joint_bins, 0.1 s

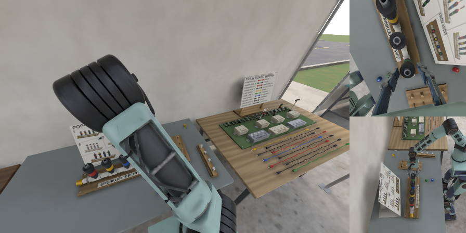R joints -48 33 -33 109 26 45 92, 463 170 161, 1 1 -100, 100 -3 1, 59. Torso joints 406. Base. Camera 1 106 755, 74 -27 -62, -34 -94 0

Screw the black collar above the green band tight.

137 126 139 127 120 127 93 108 128 128 128 128
